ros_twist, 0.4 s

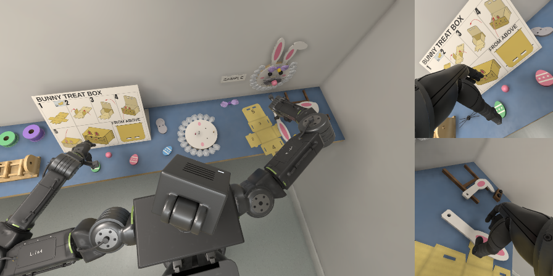R 470 -586 47, 0 0 -100, 1 -100 0, 23, tips 14 15 91, 14 64 91, 5 37 63, -9 34 56, -18 33 50. L 392 347 154, 0 0 -100, -100 0 0, 81, tips 13 10 103, 18 -89 104, 3 -90 105, -11 -90 102, -24 -88 86. Base. Camera 21 -7 1019, 38 -14 -91, -21 -98 7

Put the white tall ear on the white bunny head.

right_twist: {linear: {x: -0.001, y: 0.000, z: 0.000}, angular: {x: -0.01, y: 0.01, z: -0.01}}
right_gripper: {position: 0.024}
right_thumb: {thumb_x: 0.000, thumb_y: 0.000, thumb_z: 0.000}
right_index: {index_x: 0.000, index_y: 0.000, index_z: 0.000}
right_middle: {middle_x: 0.000, middle_y: 0.000, middle_z: 0.000}
right_ring: {ring_x: 0.000, ring_y: 0.000, ring_z: 0.000}
right_little: {little_x: 0.000, little_y: 0.000, little_z: 0.000}
left_twist: {linear: {x: -0.001, y: 0.000, z: 0.000}, angular: {x: 0.00, y: 0.00, z: 0.00}}
left_gripper: {position: 0.081}
left_thumb: {thumb_x: 0.000, thumb_y: 0.000, thumb_z: 0.000}
left_index: {index_x: 0.000, index_y: 0.000, index_z: 0.000}
left_middle: {middle_x: 0.000, middle_y: 0.000, middle_z: 0.000}
left_ring: {ring_x: 0.000, ring_y: 0.000, ring_z: 0.000}
left_little: {little_x: 0.000, little_y: 0.000, little_z: 0.000}
cmd_vel: {linear: {x: 0.000, y: 0.000}, angular: {z: 0.000}}
